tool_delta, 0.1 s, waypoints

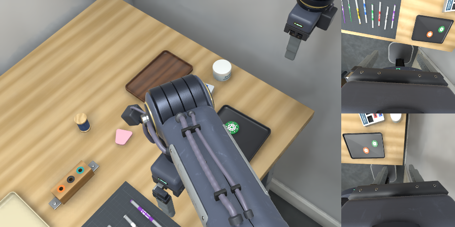R 203 690 610, -7 100 4, 57 1 82, 60. L -31 661 293, 0 100 0, 59 0 81, 110. Camera 922, -8 84 54, 100 9 0

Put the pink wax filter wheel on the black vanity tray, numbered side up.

R541485538501513496464 L500500500
